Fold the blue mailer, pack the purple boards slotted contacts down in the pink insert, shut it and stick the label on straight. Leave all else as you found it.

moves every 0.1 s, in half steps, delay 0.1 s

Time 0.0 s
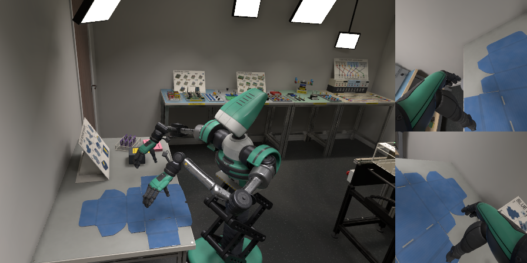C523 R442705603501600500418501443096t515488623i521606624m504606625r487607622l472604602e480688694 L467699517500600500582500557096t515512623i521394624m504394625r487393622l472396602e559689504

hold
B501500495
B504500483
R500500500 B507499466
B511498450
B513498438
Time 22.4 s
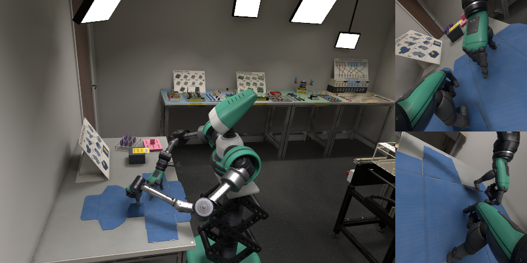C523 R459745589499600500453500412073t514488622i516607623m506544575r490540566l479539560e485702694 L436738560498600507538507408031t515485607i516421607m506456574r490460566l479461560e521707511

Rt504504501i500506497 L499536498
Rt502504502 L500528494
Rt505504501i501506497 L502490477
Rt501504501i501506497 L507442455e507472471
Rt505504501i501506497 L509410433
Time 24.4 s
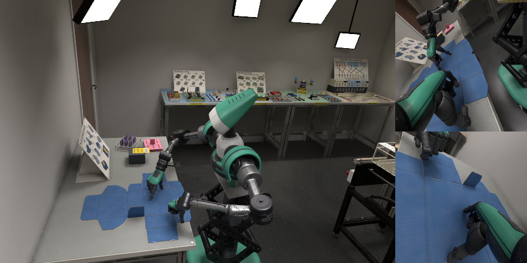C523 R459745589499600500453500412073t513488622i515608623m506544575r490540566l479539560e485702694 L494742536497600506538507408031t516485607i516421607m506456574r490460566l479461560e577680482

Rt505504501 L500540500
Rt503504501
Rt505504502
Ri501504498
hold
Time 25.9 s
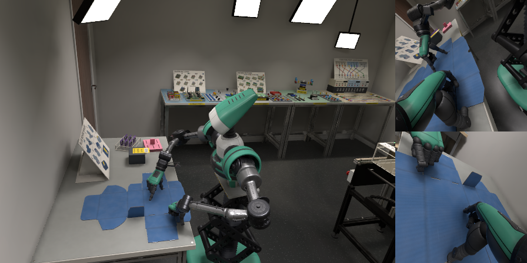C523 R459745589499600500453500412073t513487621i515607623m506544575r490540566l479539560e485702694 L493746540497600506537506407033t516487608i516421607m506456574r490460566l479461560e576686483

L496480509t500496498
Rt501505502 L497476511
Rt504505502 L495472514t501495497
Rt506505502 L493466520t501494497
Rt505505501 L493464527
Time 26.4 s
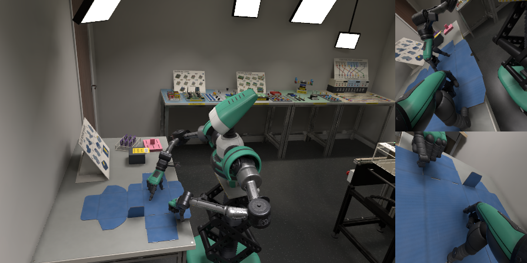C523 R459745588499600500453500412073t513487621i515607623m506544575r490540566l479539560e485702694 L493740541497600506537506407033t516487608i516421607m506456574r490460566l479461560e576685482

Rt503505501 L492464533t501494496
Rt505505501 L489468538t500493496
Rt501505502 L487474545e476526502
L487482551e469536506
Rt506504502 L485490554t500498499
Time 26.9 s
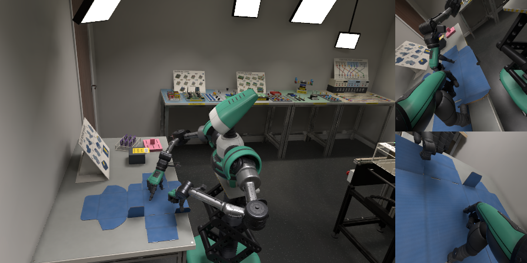C523 R459745589499600500453499412073t513488621i515608623m506544575r490540566l479539560e485702694 L492731548497600505538506408027t516481606i516421607m506456574r490460566l479461560e573688483

L483494554t500501500
Rt505504502 L485492552t500502500
Rt500505501 L487500551t500503500
Rt504504501 L489508553t499503500
L489516551t499504500
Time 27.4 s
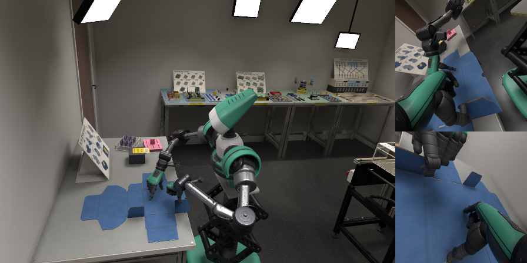C523 R459745589499600500453500412073t513488621i515608623m506544575r490540566l479539560e485702694 L489731562498600506538507408027t516481606i516421607m506456574r490460566l479461560e562699486

Rt501504502 L486522549t500503500
Rt504504502 L487532538t500503500
L493540527
Rt505504501 L495544514
Rt504504501 L497540505t500502500
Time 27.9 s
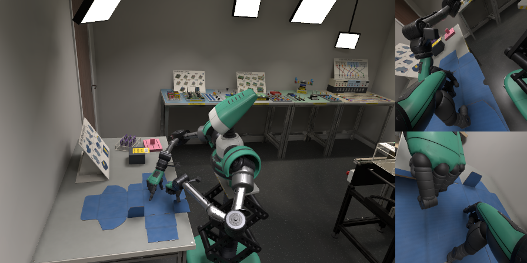C523 R459745589499600500453500412073t514488622i515608623m506544575r490540566l479539560e485702694 L487738572498600506538507408031t516485607i516421607m506456574r490460566l479461560e555708491

Rt502504501i500504498 L498534499
Rt504504501 L498528494
Rt501505501 L502488477
Rt505504502i501504498 L508436452
Rt504504502 L512404429t500500499
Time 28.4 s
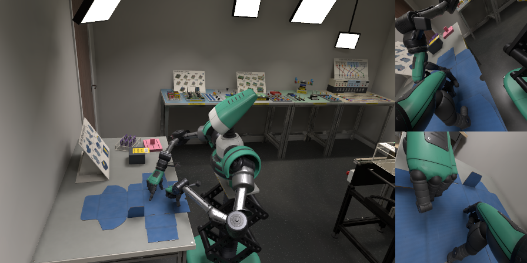C523 R459745589499600500453499411073t514488621i515608623m506544575r490540566l479539560e485702694 L487738568497600506538507408032t516486607i516421607m506456574r490460566l479461560e559705489

Rt505504502 L515404417
Rt504504501 L511422402t500499500
Rt505504502 L506446389499504498500
Rt504504502 L491472378501506498500
Rt500505501 L473492375501508498500
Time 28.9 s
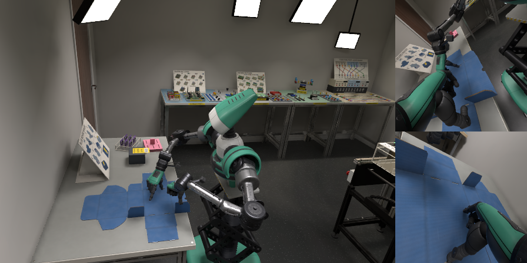C523 R459745589499600500453500411073t514487622i515607623m506544575r490540566l479539560e485702694 L490721546497600506536507407031t516485607i516421607m506456574r490460566l479461560e569689483

Rt504504501 L461514378499508498500
L459534383499508498500
L460554388500506500500
L462570394500506500500e469536508
Rt500505501 L469586413
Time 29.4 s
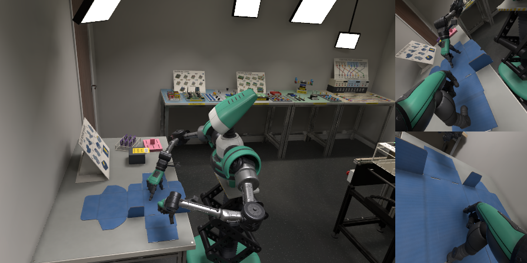C523 R459745589499600500453500412073t514487621i515607623m506544575r490540566l479539560e485702694 L481730514497600508530508405031t516485607i516421607m506456574r490460566l479461560e568692484

Rt505504502 L475596436
L486590462
Rt501505502 L493574483
Rt505505501 L497546497
hold
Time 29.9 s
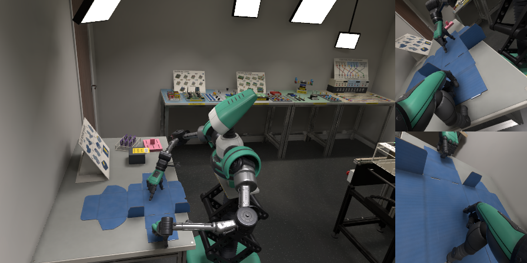C523 R459745589499600500453500412073t514488622i515608623m506544575r490540566l479539560e485702694 L477747504497600507530507405030t516484607i516421607m506456574r490460566l479461560e564699486

Rt503504501 L499518502499502498500
Rt504504501
Rt501504501
Ri501503498 Lt501502500
Rt504504502 L498512507
L496506516t501502501
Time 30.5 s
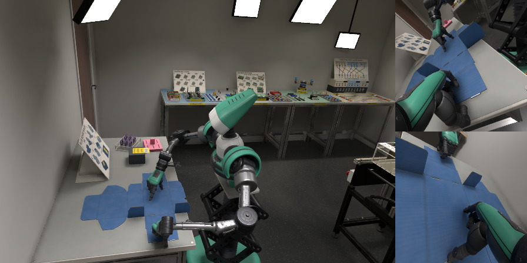C523 R459745589499600500453500412073t513488621i515608623m506544575r490540566l479539560e485702694 L478747504497600505529506405030t515484607i516421607m506456574r490460566l479461560e564699486

L495504520
Rt506504501i501503498 L494504522
Rt505504501 L494504518
Rt503505501 L497504511
Rt500505501 L498502507
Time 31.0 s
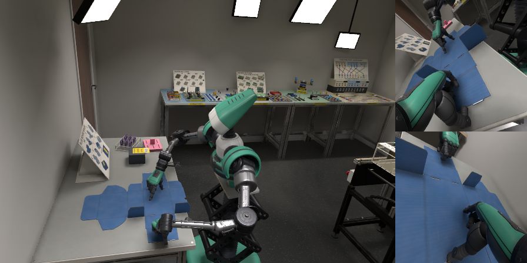C523 R459745589499600500453500412073t514487621i515608623m506544575r490540566l479539560e485702694 L477747508498600506529506405032t516486608i516421607m506456574r490460566l479461560e563700486

Rt503504502 L498496507t500499499
L496490507t501498499
Rt506505502 L496482507
Rt504505502 L496476509t500497499
Rt505505502 L495472514
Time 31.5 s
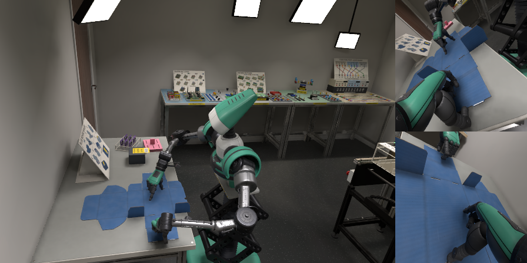C523 R459745588499600500453500412074t514487621i515607623m506544575r490540566l479539560e485702694 L477745508498600506529507405033t516487608i516421607m506456574r490460566l479461560e563699486

Rt503505502 L494468518t500496498
Rt501505502 L494462524
Rt505505502i501504498 L492460533t500495497
Rt503505502 L490458542
Rt505505502 L486464549t500494497
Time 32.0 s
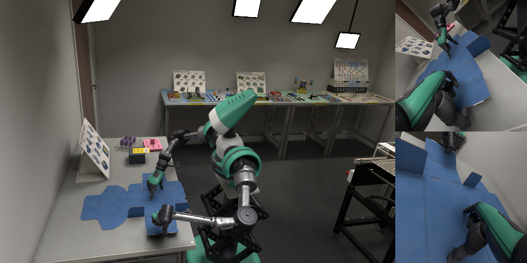C523 R459745588499600500453500412074t513486621i515607623m506544575r490540566l479539560e485702694 L476736511498600506530506405033t516487608i516421607m506456574r490460566l479461560e563697485

Rt506505502i501505498 L486470557
Rt504505501 L486482564
Rt506505501 L484492566
L482502567e479512508
L482510565t500501500
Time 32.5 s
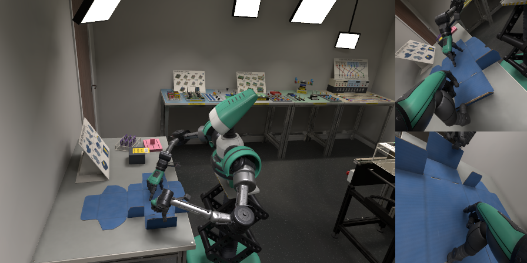C523 R459745589499600500453500412073t513488622i515609622m506544575r490540566l479539560e485702694 L474726523497600506529506405026t516480605i516421607m506456574r490460566l479461560e558698486

Rt504504501i501502499 L484518558t500503501
Ri501501499 L485522552t499505501
Rt500504501 L488524542
Rt503504502i501501499 L491522529t499504501i500501500
L497502505511500503500t501498501i501507500
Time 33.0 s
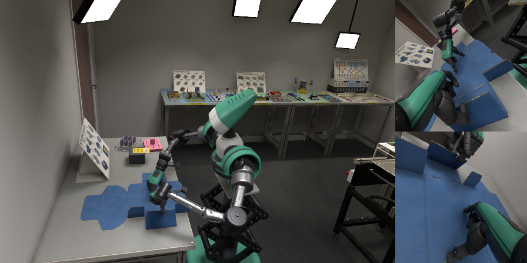C523 R459745589499600500453500411073t514488621i516608623m506544575r490540566l479539560e485702694 L471728537498600506529506405026t516480606i516421607m506456574r490460566l479461560e553702489

Rt505504502 L501468479525500508500t501500500i501512500
L508456450532498510500t501496499i500502499m500500499r500500499
Rt502505501 L511464433534500510500t500497499i500498499m500500498r500500498l500500499
Rt504505501i500503498 L514484422536500509500t500493499i500500499l500500498
L515498417537500509500t501494500m500500498r500500498
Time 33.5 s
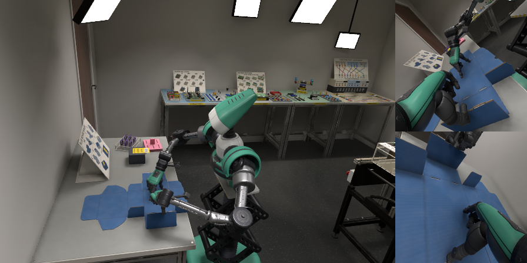C523 R459745589499600500453500412073t514487621i516607623m506544575r490540566l479539560e485702694 L472722529491596528528529408022t516479606i517426607m506456573r490460565l479461559e562700486

Rt500505501 L512506437527500507500t501501501i500499501m500500501r500500501l500500501
Rt503505502 L504506470t501498501i500503501m500500502r500500502
Li500504501
Rt506505502 L496502501499500498500t500497500
Rt504505502 Lt500496498i501504498
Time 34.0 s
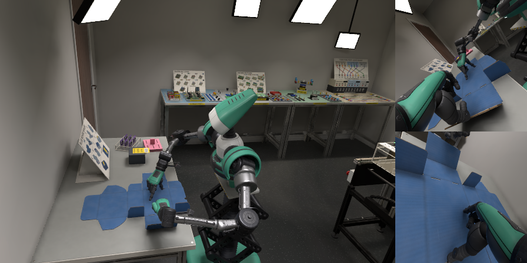C523 R459745589499600500453499412073t514487621i515607623m506544575r490540566l479539560e485702694 L474722520486590542526544414015t517474607i517431608m506456574r490460566l478461559e565701486

Rt505505502i501503498 Lt500501500i500501500
L502508485506502500500t500500499i501502499
Rt503505501 L507518463516504504500t500493498i501509498m500500498r500500498l501500498e503506503
Rt505504501 L511528447520504505500t500500501i500500501m500500501r499500500l501500500
Rt504505502 L512528443520504505500t500501501m500500501r500500501
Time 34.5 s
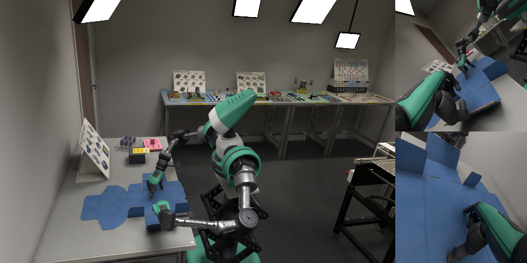C523 R459745589499600500453500411073t514487621i515607623m506544575r490540566l479539560e485702694 L475723517486588546525548416011t517472605i518436606m506456574r490460566l479461559e565702487

Rt503505502 L505530465515504502500r500500501l500500501
Rt505505502i500503498 L499530496t500500501i500501500
Rt504505502 L494530516502502499500t500496500i500505500
Rt502505502 L493528520t500495500
Rt504505501 L493522514t500495500i500505500
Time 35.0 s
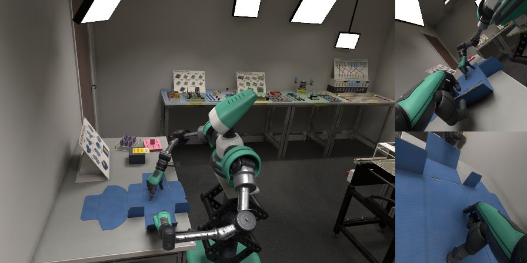C523 R459745589499600500453500411073t514487621i515607623m506544575r490540566l479539560e485702694 L476731512485582556521558421009t517470607i518437608m506456574r490460566l479461560e563707489

Rt503505501 L496516509i501505500
Li501505500
Rt501505502 Lt500499500i501505500m500500501
Rt501505502 Lt500498500i500505500
Rt504505502i501504498 Lt500497500i500505500
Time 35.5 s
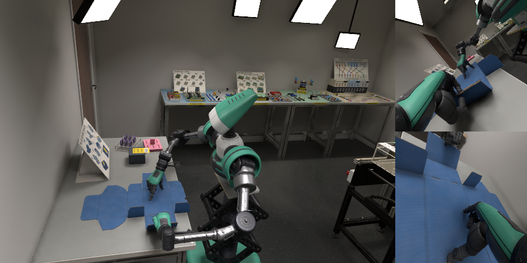C523 R459745589499600500453499411074t514487621i515607623m506544575r490540566l479539560e485702694 L476733513485582556521558421001t517466607i519443608m506457573r490460566l479461560e563707490

Lt500497500i500505500
Rt505505502 Lt500496499
L497496505496500499500i500501499
Rt503505502 L496486509491500498500t501496497i501506496m500500501r500500499l500500499
Rt504505501 L496472516486500495500t502488492i503513491m500500498r500500497l500500498
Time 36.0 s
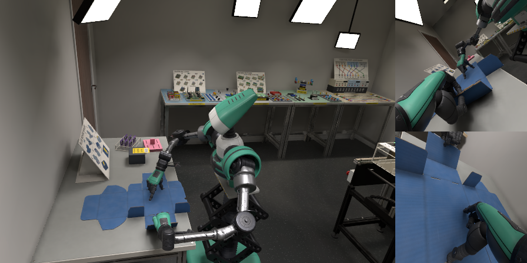C523 R459745589499600500453500412074t514487621i515608623m506544575r490540566l479539560e485702694 L476733513485582555521557420000t517463607i519448609m506457573r490460566l479461560e563707489

Rt500505501 L495462520482500494500t503481486i505519485m500500497l501500497
Rt505504502 L491452529478500494500m500500497r500500497
Rt504505502i501503498 L491446536475500492500t503479486i505520484m500500497r500500497l501499497
Rt503505502 L489444544473500493500m500500497r500500497
Rt500505501 L487446551471500493500m500500497r500500497l500500498
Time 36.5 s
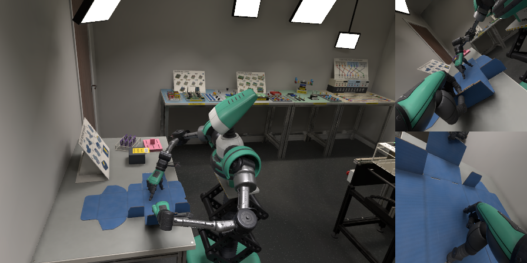C523 R459745589499600500453500412074t514487621i515608623m506544575r490540566l479539560e485702694 L475723519489591540524542412000t517462606i519449608m506457570r490460562l479461556e563701487

Rt505505502 L484450558469500494500m500500497r500500497l500500498
Rt505505502 L483458560471500493500
Rt503505502 L483468560473500493500m500500497r500499498l500499498
Rt505505501 L484476558476500494500t503481487i505518485e451490509
Rt504505502 L489486538484500496500t501491495i502509494m500500499
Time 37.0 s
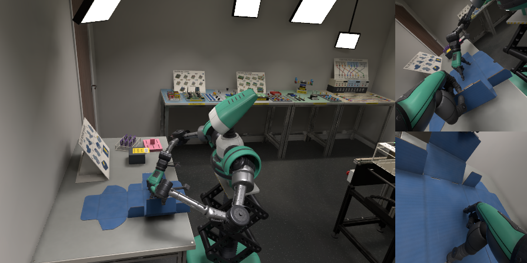C523 R459745589499600500453500412074t514487621i515608623m506544575r490540566l479539560e485702694 L472712534496599513526514404000t517462606i519449609m507457565r490460558l479460553e550697488

L496496509t500501500i500501500m500500502r500501501l500501501
Rt502505502 L499498490i500499500
Rt504505501 L500490484t500502500i500498500
Rt503505501 L500468484t500502500i500498500
Rt505505501 L500444485t500504500i499496500
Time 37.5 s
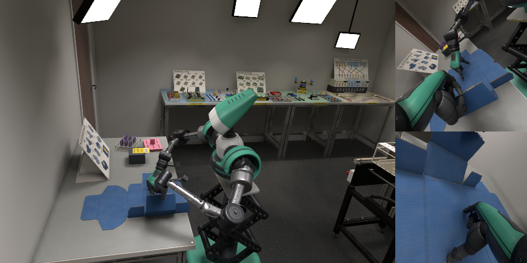C523 R459745589499600500453500412074t514487621i515608623m506544575r490540566l479539560e485702694 L471710535498600508526509404000t517464607i519447609m507457566r491460559l478460553e549696488

Rt504505502 L499450488t500508501i498489499m500500502r500500502l500500502
Rt500505502 L498476494t499512500i498485499m500502504
Rt504505502i500503498 Lt499516500i498482499m500502504r500500505l500499504
Rt503505502 Lt498513502i498484499m500499505r500499504l500500503
Rt505505502 Lt499508501i499490499m500498504
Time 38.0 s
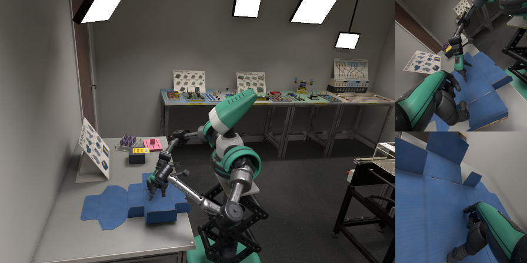C523 R459745589499600500453500412074t514487621i515608623m506544575r490540566l479539560e485702694 L472701533497600509526509404017t516477607i517431608m507458570r491461561l478460556e547694488

Rt503505501 Lt500502500r500499503l501501502
Rt505505501 L498500499
Rt504505501 L499500498
Ll500500501
Rt504505502
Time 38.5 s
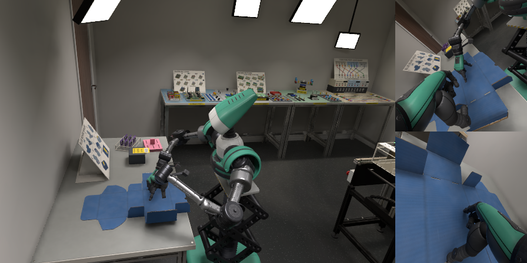C523 R459745589499600500454499411074t514487621i515608623m506544575r490540566l479539560e485702694 L472701533497600509526509404030t516484608i516422607m507456574r491460566l479461559e547694488

hold
Rt503505502
Rt505505502i501503498 Li500500501
Rt504505502 Lt501503505i499496507
Rt501505502 Lt501511513i498487515
Rt505505502 Lt499520516i499478515
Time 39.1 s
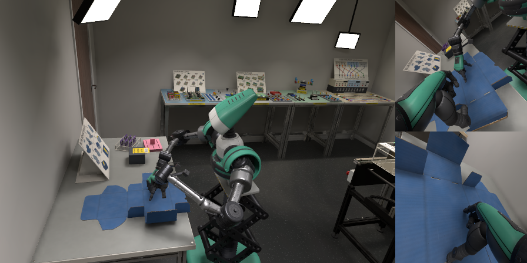C523 R459745589499600500453500411074t514487621i515608623m506544575r490540566l479539560e485702694 L472701533497600509526509404031t516485609i516420610m507456574r491459566l479461560e547694488

Rt504505501i501503498 Lt498523510i501479508
Ri501503498 Lt500517502
Ri500502498 Lt500508499
Rt503505502
Rt504505502 Lt499501500
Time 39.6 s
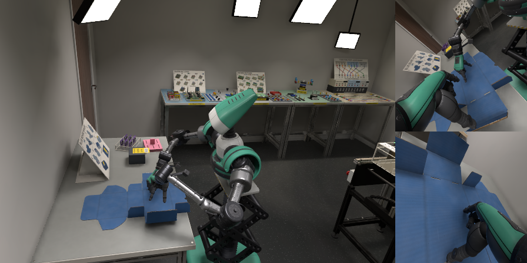C523 R459745589499600500453499411074t514487621i515608623m506544575r490540566l479539560e485702694 L472701533497600509526509404071t516512623i515395624m507456574r491459566l479461560e547694488

hold
R498510494499496498500t502512505i500495502 L489516513498504499500
R492484479499488498500t501517503i500489502 L474550542496512499500
R478464473498480501500i501488502 L458578569494518500500
R463452485496476501500i501489501 L453588581494520500500
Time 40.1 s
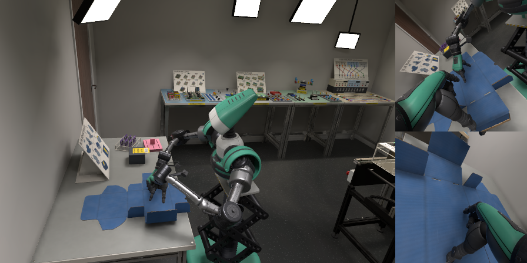C523 R459744587500600500457500410066t515492624i514603625m506544575r490540566l479539560e484701693 L470705537498600507523508403071t515512623i516395624m507456574r491459566l479461560e544696489

R451460511494474502500t500506495i500489494 L456586582492518500500
R449478534494474502500t500509488i500487487 L457588582492518500500
R447494549496476501500t501510483i501488483 L464592574494516500500
R446502554496476501500t501514495i501490499m500500498r500500499l500501499 L472598557496512501500
R448504553496476501500t499499498i499501499m500500499r500500499 L481594536498506501500e490526525
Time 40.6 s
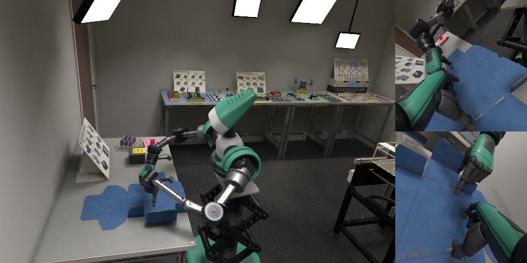C523 R447737590499600497477497403034t516513614i516580613m506544575r490540566l479539560e483698693 L459728556501600501507501400071t515512623i516395624m507456574r491459566l479461560e529705502

R448504553496476501500t499500500i500499499 L491576515
R448502553498476501500t500508495i502490492m500500499r500500498l500500499 L499550502
R448506553498476501500t501520493i503480491m500500497r500500497l500500497 L502526499501500502500
R451514550498480501500t501498496i500503497m500500501r500500501l500499501
R454532545498488501500l500500501
